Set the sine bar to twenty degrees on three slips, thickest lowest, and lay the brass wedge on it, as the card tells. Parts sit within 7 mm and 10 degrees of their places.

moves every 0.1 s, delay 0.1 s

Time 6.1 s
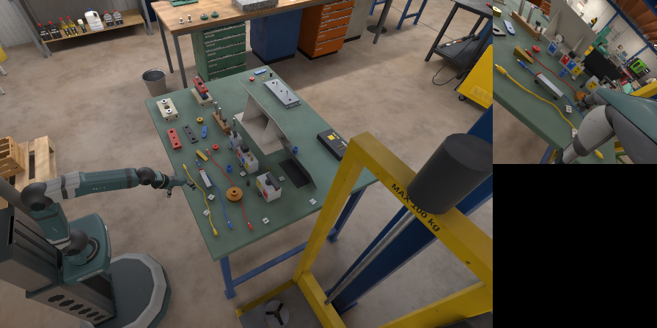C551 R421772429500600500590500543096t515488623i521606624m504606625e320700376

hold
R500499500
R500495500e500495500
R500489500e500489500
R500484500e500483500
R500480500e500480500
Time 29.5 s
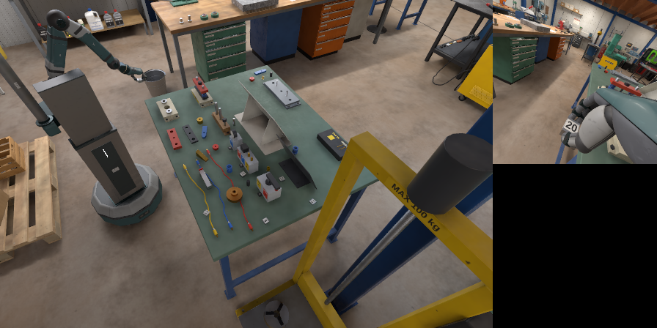C551 R309776672489595530594500534023t515527624i521565625m504565625e258651612

B513498484
R501499499
hold
hold
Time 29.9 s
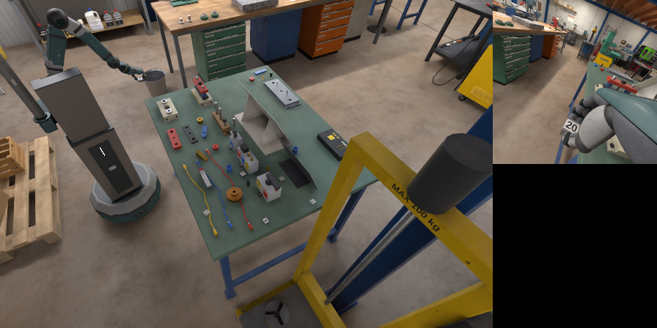C551 R310776673490595531596500530023t515527624i521565625m504565625e255651617

hold
hold
hold
R501494512500498500500 B500500500
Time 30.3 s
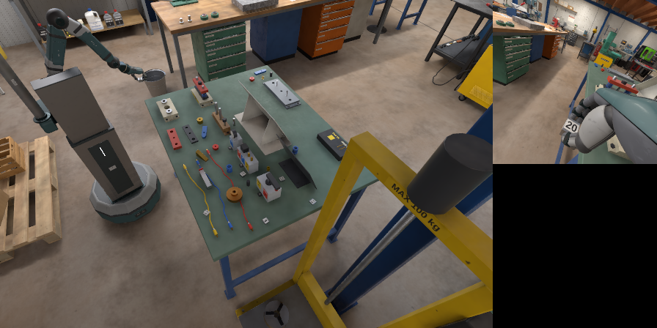C551 R310776673490595531595500530023t515527624i521565625m504565625e255651617

R502488526500496500500
R503482538500494500500
R503479544500493500500
R503478548500493500500
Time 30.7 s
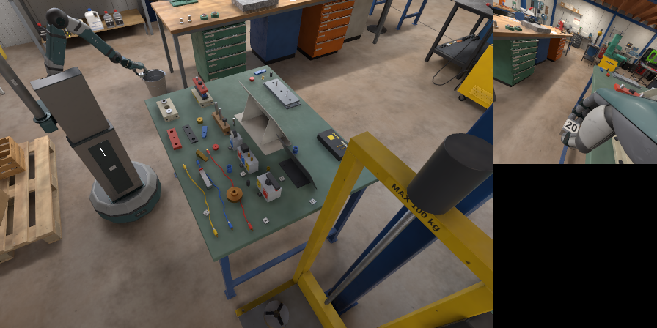C551 R311771685488595530593500536023t515527624i521565625m504565625e254651619

R503478549500493500500
R503477548501494500500
R503478545501495500500
R502483537501496500500
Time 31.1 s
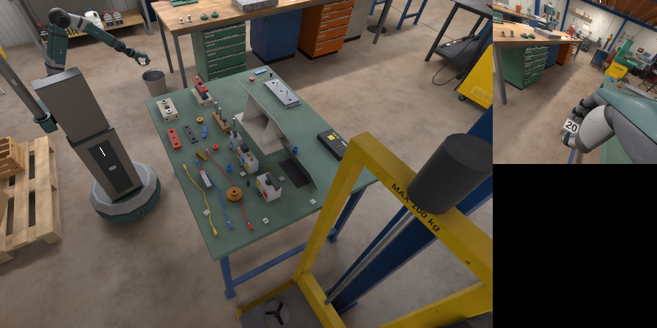C551 R312761707485595528589500545023t515527624i521565625m504565625e253654625

R501488527500497500500
R500493514
hold
hold
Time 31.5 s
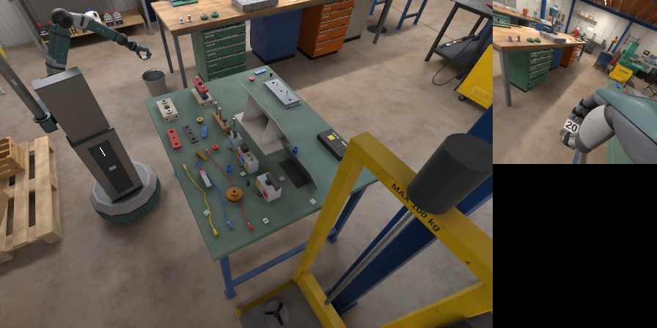C551 R313758714484595528588501548023t515527624i521565625m504565625e254655628

hold
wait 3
B501500499
B505500494
B511500488
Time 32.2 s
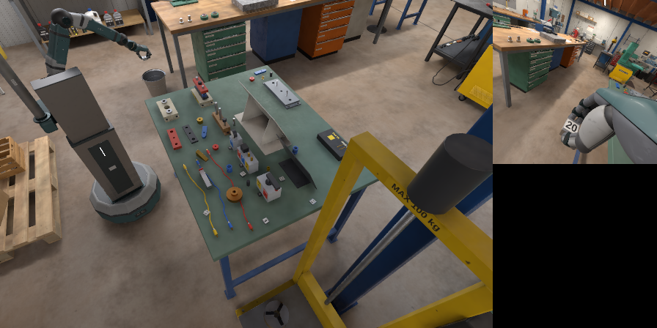C551 R313758714484595528588501548023t515527624i521565625m504565625e254655628

B517500481
B523500476
R501500500 B529499469
B535499463
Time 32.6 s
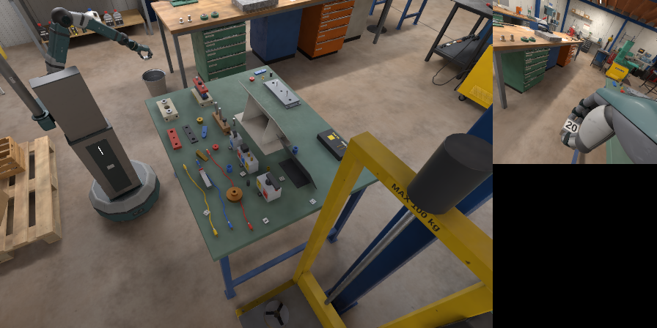C551 R316758715486595529590501543023t515527624i521565625m504565625e252655632

B540499458
B544498453
B549498445
B554497441
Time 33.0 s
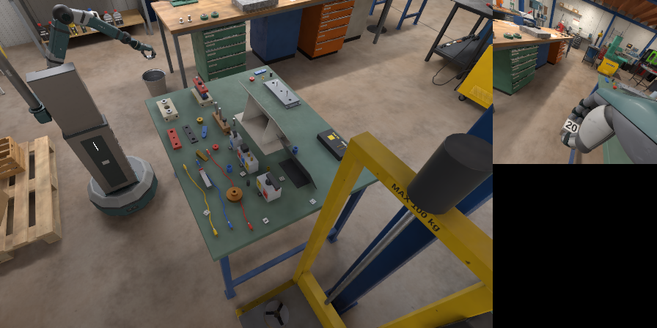C551 R324758717490595530596500529023t515527624i521565625m504565625e249655646

R500500500 B558497436
B561496431
B565496428
B568495425
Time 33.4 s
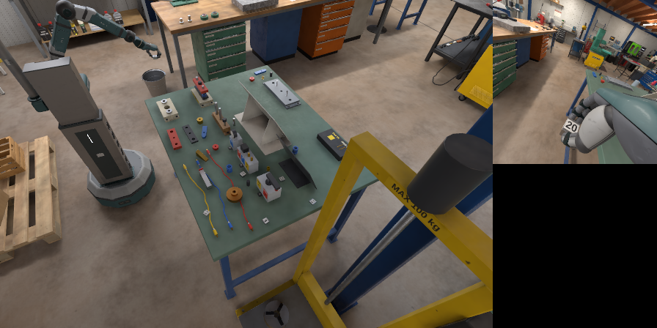C551 R334758718496595532599500510023t515527624i521565625m504565625e247655663

B570495423
B573494420
R501500499 B574494419
B575494417
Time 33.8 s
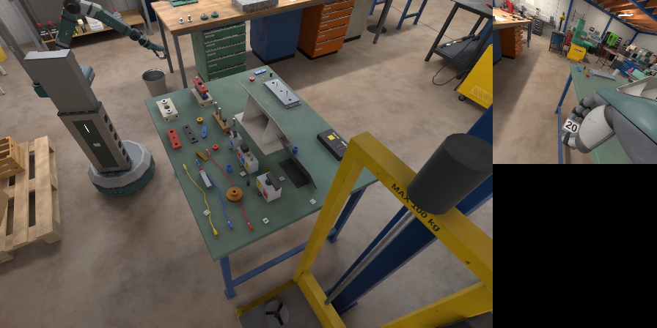C551 R346758717503595532600500490023t515527624i521565625m504565625e249655679

B576494417
B577494417
B577494417
B576494417
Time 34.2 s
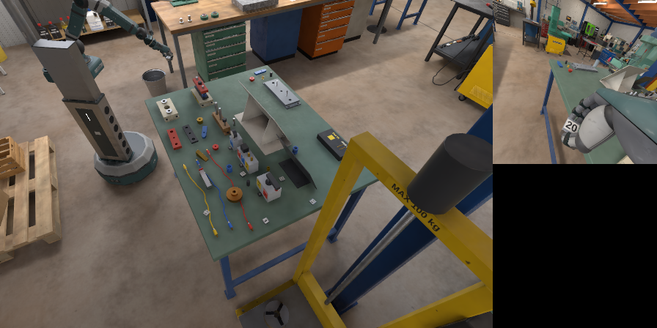C551 R359758713510595530594500466023t515527624i521565625m504565625e255655699

B575494417
B572494420
B571494422
B568494425
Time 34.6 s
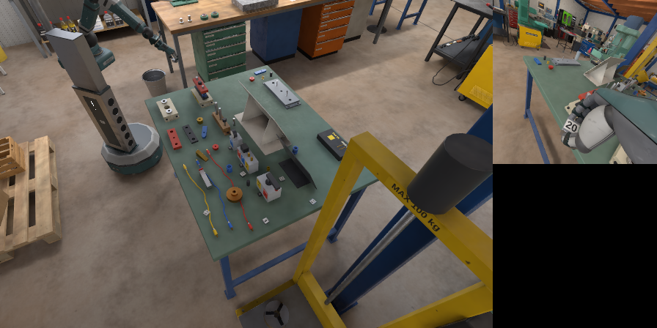C551 R370758706517595527583500444023t515527624i521565625m504565625e267655718

B566495429
B562495434
R500499500 B559495438
B555496442
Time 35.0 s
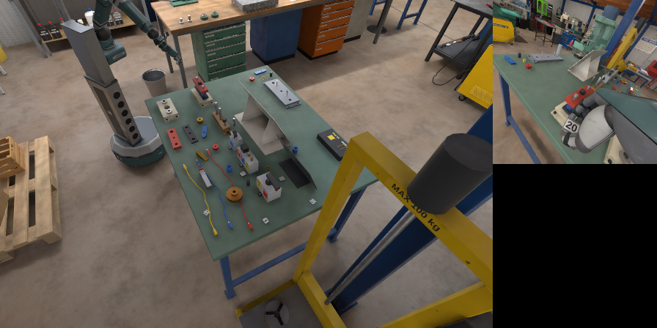C551 R379758697523595522569500428023t515527624i521565625m504565625e280655731

B550497449
B545497455
R500500499 B540497459
B535498466
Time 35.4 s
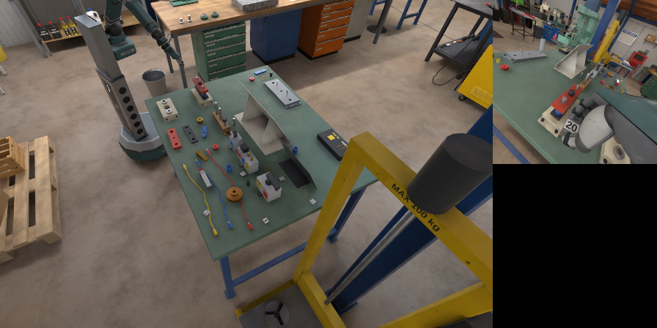C551 R384758689526595518556500417023t515527624i521565625m504565625e293655739

B530498474
B524499480
R499499500 B518499486
R500499501 B512499492
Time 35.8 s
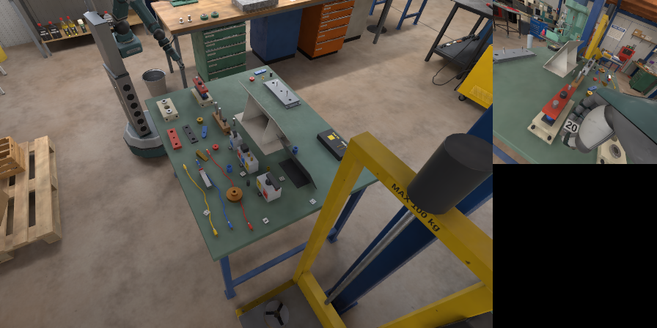C551 R387758683528595515546501411023t515527624i521565625m504565625e302655744

Ri499486495m501494498 B507499495
hold
B503499498
B508499496
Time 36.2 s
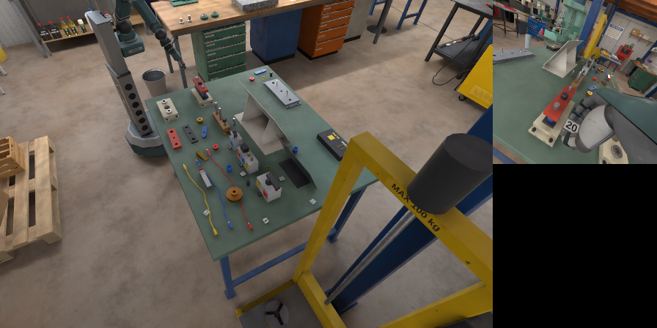C551 R389758684528595515546501411023t515527624i521565625m504565625e304655745

B513499496
B517499499
B522500500
B526500500
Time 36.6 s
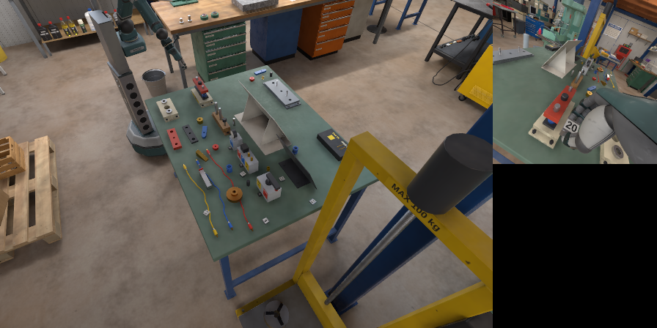C551 R391758684529595514543501410023t515527624i521565625m505565625e309655748

B530500501
B534500500
B538500500
B542500499
